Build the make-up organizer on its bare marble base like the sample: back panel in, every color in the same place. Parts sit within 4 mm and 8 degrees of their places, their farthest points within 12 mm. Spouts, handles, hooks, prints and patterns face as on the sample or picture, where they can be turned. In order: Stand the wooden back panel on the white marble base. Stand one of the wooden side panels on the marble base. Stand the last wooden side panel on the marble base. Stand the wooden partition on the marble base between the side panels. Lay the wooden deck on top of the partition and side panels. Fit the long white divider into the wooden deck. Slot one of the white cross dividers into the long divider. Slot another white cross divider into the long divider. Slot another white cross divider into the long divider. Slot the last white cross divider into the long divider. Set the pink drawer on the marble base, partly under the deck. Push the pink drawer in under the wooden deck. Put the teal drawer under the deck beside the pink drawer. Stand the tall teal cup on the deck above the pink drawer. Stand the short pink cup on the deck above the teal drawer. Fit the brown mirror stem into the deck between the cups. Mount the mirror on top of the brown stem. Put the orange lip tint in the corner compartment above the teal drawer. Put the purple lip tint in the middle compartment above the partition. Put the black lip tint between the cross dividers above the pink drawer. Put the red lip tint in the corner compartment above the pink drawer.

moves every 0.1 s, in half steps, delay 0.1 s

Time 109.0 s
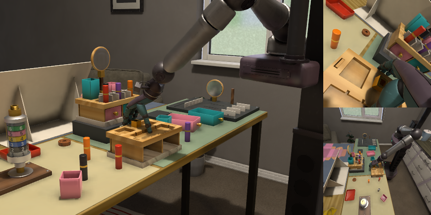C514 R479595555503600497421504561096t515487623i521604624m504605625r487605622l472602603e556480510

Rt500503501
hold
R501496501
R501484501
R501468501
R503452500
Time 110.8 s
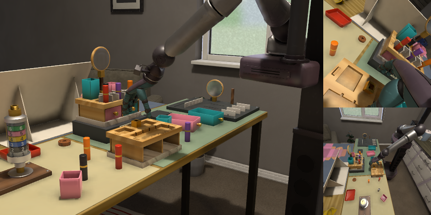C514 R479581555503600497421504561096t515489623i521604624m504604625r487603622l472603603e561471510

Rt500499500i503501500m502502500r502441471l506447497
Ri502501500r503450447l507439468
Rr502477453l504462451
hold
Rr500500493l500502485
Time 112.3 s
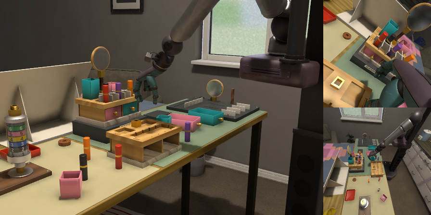C514 R489573580502600498421503561050t515509625i523573625m506575625r490540566l479539560e555450535

R556504631501498501500t500511500i500496500m500495500
R555506629t500510500m500497500
R555506629t500500499
R556508631500500503500t501508498i500494499m500494498r500500499l500500499
R558508632t500505500i500499500m501499500r500499500l500500499
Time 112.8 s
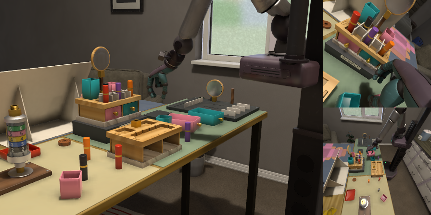C514 R498574604502600499421502561035t515519624i523569625m506569625r490540566l479539560e551442565

R558508632502500504500t501509499i500497499m500497499r500500499
R556508631t501515497i499494498m500494498r500500497l500500497
R556510631t500499500i500502500m500502500r500500501l500500501
R556510631501500501500m500504501r500500501
R558510632t499492502
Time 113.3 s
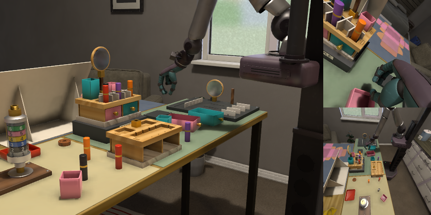C514 R509576630500600499420501560020t516530623i523565624m506566624r490540565l478539559e557442596

R558510632501500501500
R558510632
R558510632
R559510631501500501500
R558508632
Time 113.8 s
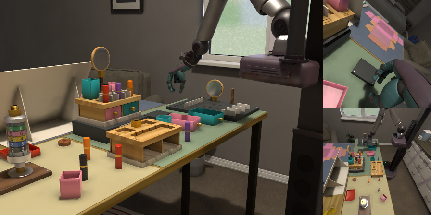C514 R521579660500600500420500560029t515524624i523569625m506569625r490540566l478539560e574447625

R559510631502500504500
R558508632
R556510631
R556510631501500501500
R556514631501500501500
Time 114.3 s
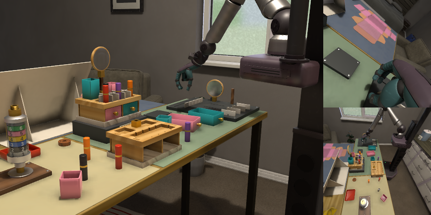C514 R531581684498600501420498560029t515524624i523569625m506569625r490540566l478539560e592454641

R556516631503500503500
R556524628
R555530627
R551544615
R545558602
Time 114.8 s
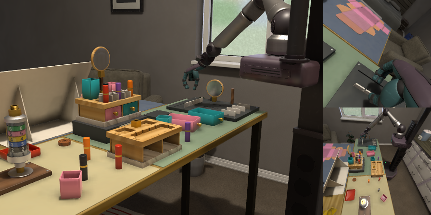C514 R543587714498600501420497560029t515524624i523569625m506569625r490540566l478539560e620479655

R534566572501500501500
R520566543
R511550518
R504530504
hold
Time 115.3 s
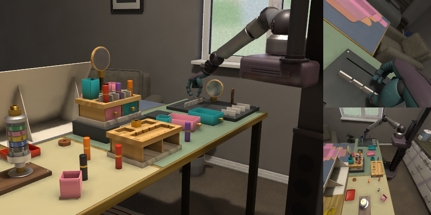C514 R547599724497600502420497560029t515524624i523569625m506569625r490540566l478539560e624497658

hold
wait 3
R497498497
R496496496
hold
hold
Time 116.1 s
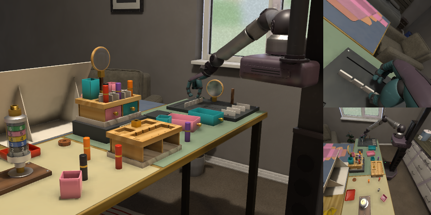C514 R547599723497600502420496560029t515524624i523569625m506569625r490540566l478539560e623497658

hold
R500502497t500502500
R501522496t500505500i500496500m500496500
R501542496t500505500
R503550497t500505500m500496500
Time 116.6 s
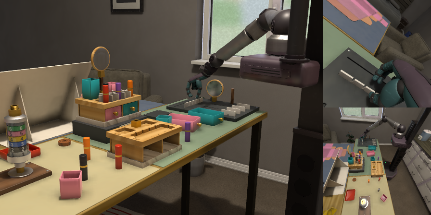C514 R547601723497600502420496560025t515527624i524567625m506567625r490540566l478539560e623497658

R501546499t500504500i500496500m500496500
R501530499t500504500m500496500
Rt500504500i500496500m500496500
Rt500504500i500496500m500496500
Rt500504500i500496500m500496500
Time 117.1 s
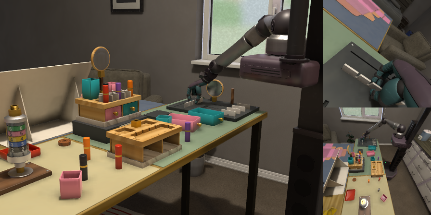C514 R547608723497600502420496560011t515534624i524561625m506560625r490540566l478539560e622504658

Rt500504500i500496500m500496500
Rt500504500i500496500m500496500
Rt499504500i500496500m500495500
Rt499504500i500496500m500495500
Rt500499500i500495500m501500500
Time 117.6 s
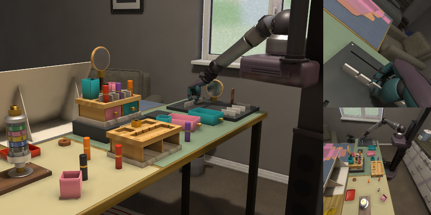C514 R547608723497600502420496560002t515538625i524556625m506555626r490540566l478539560e622504658

Rt500505498i500499499m500499499l501500499
Rt501511496i499498498m500496497r500500498l501500498
R501498499t501516494i498496497m499493497r500500497l501500497
R501488499i498494498r500500497
R500476497m499493497r500500497l501500497
